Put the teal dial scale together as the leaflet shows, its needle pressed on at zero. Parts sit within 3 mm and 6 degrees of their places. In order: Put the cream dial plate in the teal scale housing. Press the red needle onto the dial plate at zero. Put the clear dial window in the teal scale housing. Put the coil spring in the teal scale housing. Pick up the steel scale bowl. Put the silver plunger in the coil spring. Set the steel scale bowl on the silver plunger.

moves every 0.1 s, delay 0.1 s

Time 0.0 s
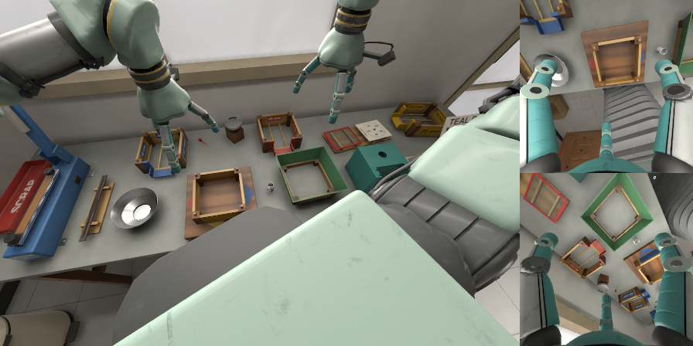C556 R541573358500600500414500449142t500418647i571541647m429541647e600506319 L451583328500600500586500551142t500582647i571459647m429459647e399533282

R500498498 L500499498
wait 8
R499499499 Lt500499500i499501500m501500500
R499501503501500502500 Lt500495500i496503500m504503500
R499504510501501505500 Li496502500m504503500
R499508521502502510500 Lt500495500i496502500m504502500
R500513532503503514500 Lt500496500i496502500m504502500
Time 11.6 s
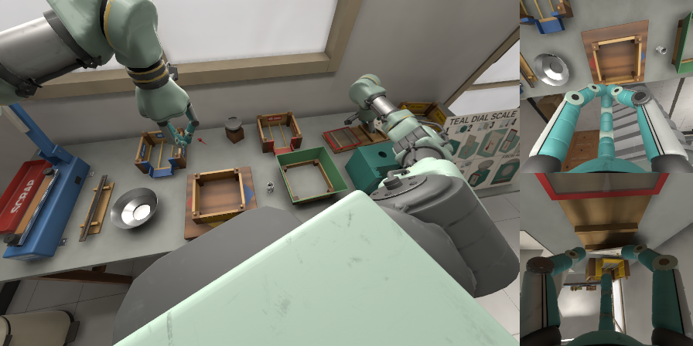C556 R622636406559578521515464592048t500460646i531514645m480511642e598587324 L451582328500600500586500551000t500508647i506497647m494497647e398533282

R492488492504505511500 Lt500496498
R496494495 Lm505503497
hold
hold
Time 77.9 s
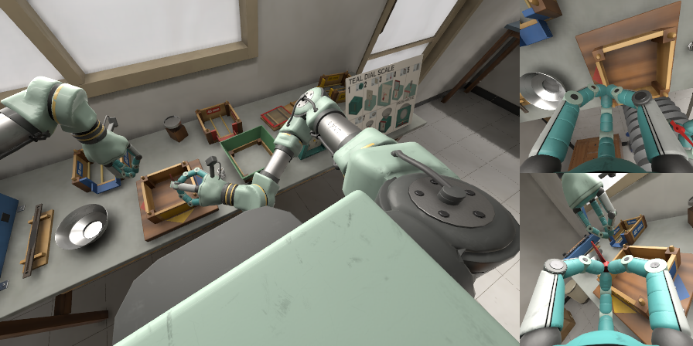C556 R438614315403509524519587546009t500488632i511505632m489505633e534578350 L400615327500600500575500566000t500508646i506497647m493497647e374553261

Rt500502499 B505488475
B507481462
B508475451
B509470441
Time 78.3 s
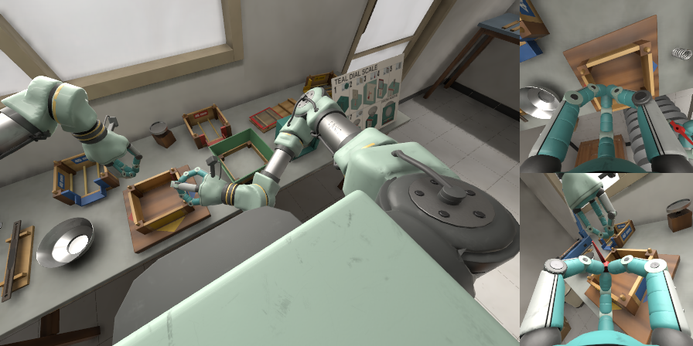C556 R439614316404509525520587546009t500488632i510505632m489505633e534578350 L402615328501600500575499566000t500508646i506497647m493497647e376553259

B511466433
B512463426
B512461421
B512460418
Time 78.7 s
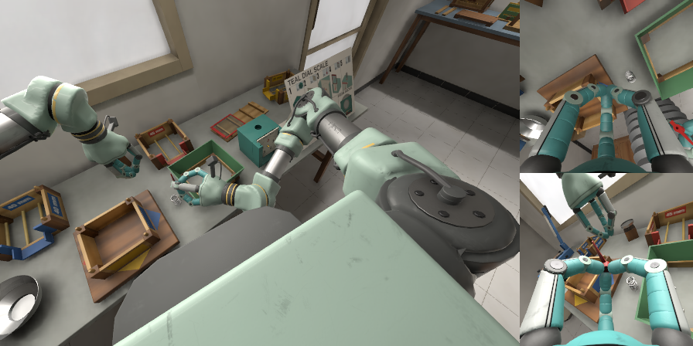C556 R439614315403509524520587546008t500488632i510505632m489505633e531578349 L401615327500600500575500566000t500508646i506497647m493497647e374553256

B512459416
B512458417
Lm505503497 B512459419
B512462424
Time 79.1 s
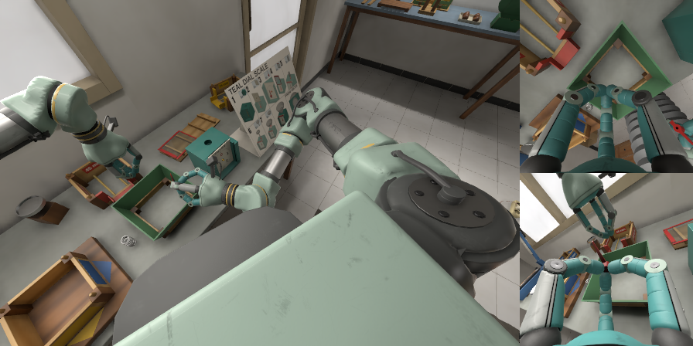C556 R439614315403509524520587546008t500488632i510505632m489505633e531578348 L401615327500600500575500566000t500508646i506497647m493497647e373553256

B511466430
Rm504498497 B509469438
B508474447
B507479457
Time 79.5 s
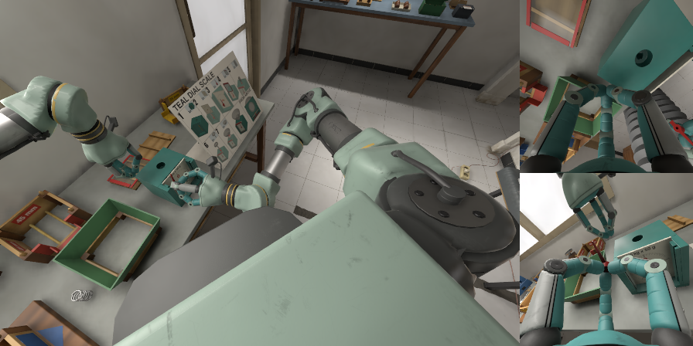C557 R439614315403509524520587546008t500488632i510505632m489505633e532578348 L401615327500600499575500566000t500508646i506497647m494497647e374553257

B505485469
B503491481
hold
hold
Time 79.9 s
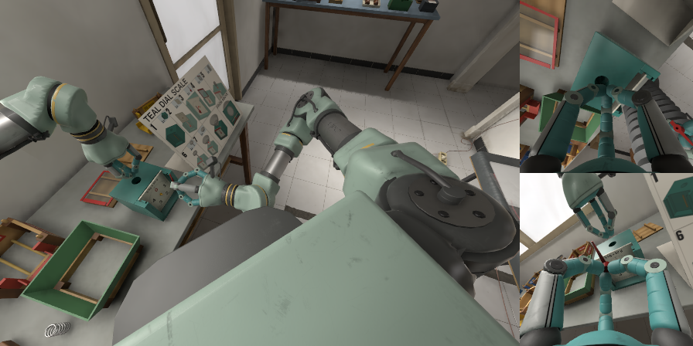C557 R438614314403509524519587546008t500488632i511505632m489505633e534578349 L401615327500600499575500566000t500508646i506497647m494497647e374553260

hold
hold
hold
hold
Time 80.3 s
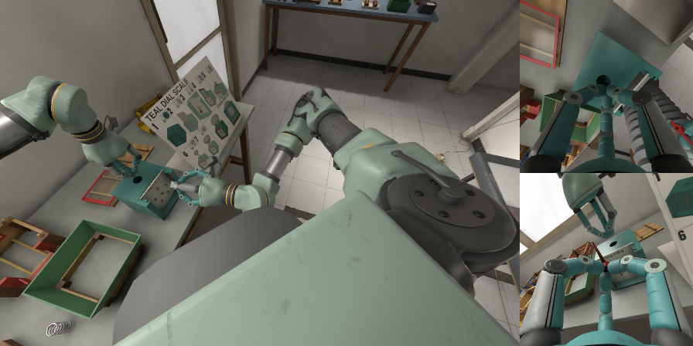C556 R439614315403509524520587546008t500488632i511505632m489505633e536578350 L401615327500600500575500566000t500508646i506497647m494497647e376553262

Ri498500499
hold
hold
hold
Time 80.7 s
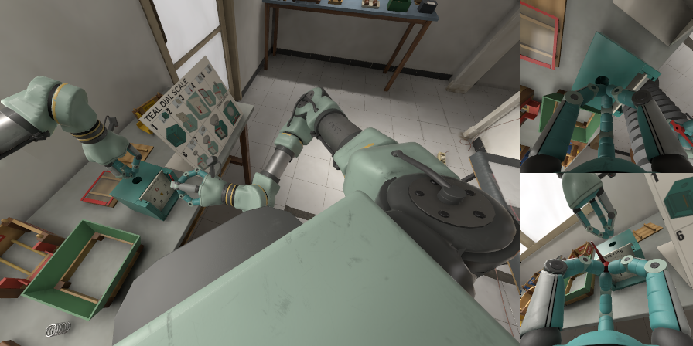C556 R439614315403509524520587546008t500488632i511506632m489505633e535578350 L401615327500600500575500566000t500508646i506497647m494497647e375553261

hold
R499504499 L500498498
R496511500 L499498497
R490522501 L497498496
R485532503500499500500e491519492 L496498496500499500500
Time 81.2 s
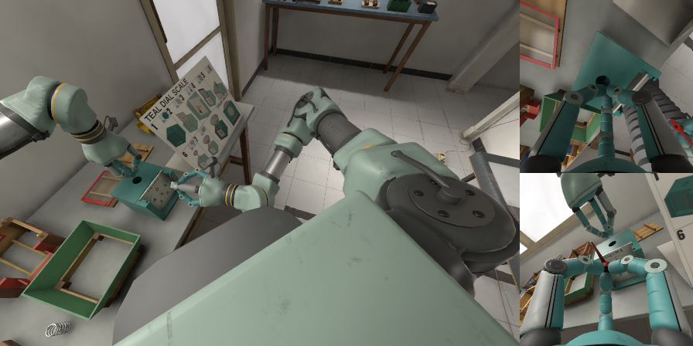C556 R438615315403509525520587546008t500488632i511506632m489505632e535579349 L401615327500600500575500566000t500508646i506497647m494497647e375553261

R478543505e489528488 L496499496
R473548506 L497499496
R471548505
R473543503
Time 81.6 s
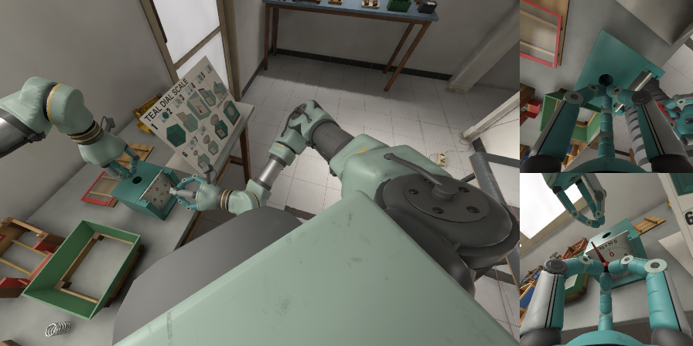C556 R432627317403509524519587546008t500488632i511506632m489505632e532586346 L399615326500600500575500566000t500508646i506497647m494497647e374553260

R478533502i497499498m504498497
R484523501i498499499 L501498499
R491512500
R496505500501500500500
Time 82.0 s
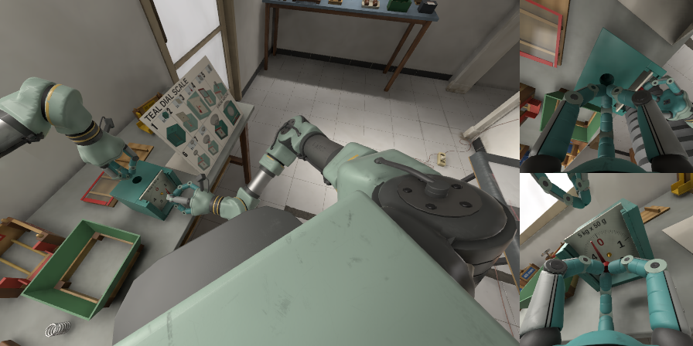C556 R424639318403509524519587546008t500488632i511506632m489505632e526594341 L399615326500600500575500566000t500508646i506497647m494497647e374553260

hold
hold
hold
hold
